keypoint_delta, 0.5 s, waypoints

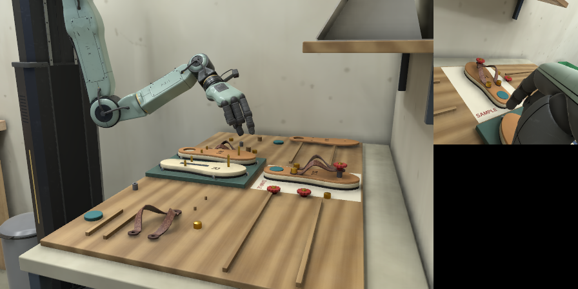R 83 239 1109, 36 92 -15, 25 -25 -93, 54, tips 20 6 149, 19 106 150, 8 52 89, -13 49 79. Base. Camera 343, 0 25 97, 100 0 0

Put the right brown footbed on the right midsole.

R563494544477510476548481521t500500500i500500500m500500500r500500500 B500500500
